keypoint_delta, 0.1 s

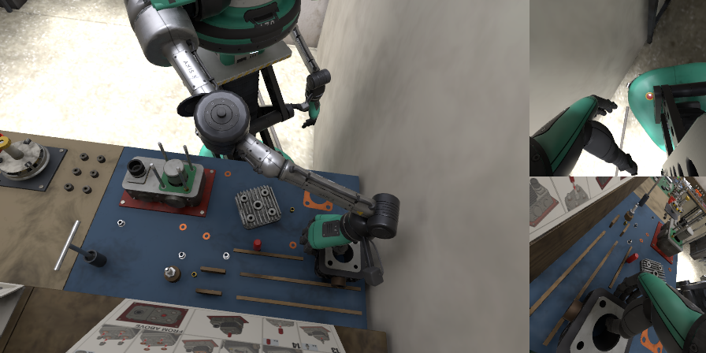R 187 679 177, 25 97 -3, -96 25 13, 40, tips 15 19 125, 21 74 125, 4 74 125, -12 74 122, -28 76 109. L 182 886 776, -55 76 35, -71 -65 29, 96, tips 15 12 123, 21 -106 124, 4 -106 125, -13 -107 122, -28 -104 102. Base. Camera 1522, 5 87 48, 100 -6 0

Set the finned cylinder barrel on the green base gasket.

R500500500492502501509497499t500505500i500495500m500495500r500495500l500495500
